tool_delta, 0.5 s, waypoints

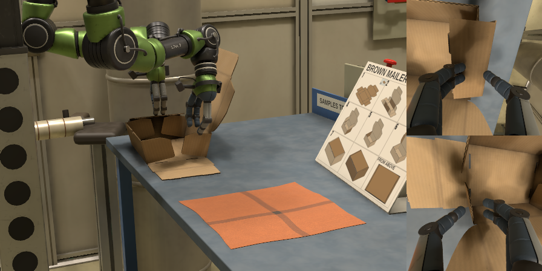R -34 436 1830, -22 96 17, -37 -25 89, 31, tips 0 -25 145, 12 24 147, -12 24 147. L -158 431 2053, 0 100 0, -27 0 96, 32, tips 0 25 145, 12 -24 147, -12 -24 146. Base. Camera 536, -1 25 97, 100 4 0

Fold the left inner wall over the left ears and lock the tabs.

R499488532501500499501t500500500i500500500m500500500 L500500500500500500501t500500500i500499500m500499500 B500500500
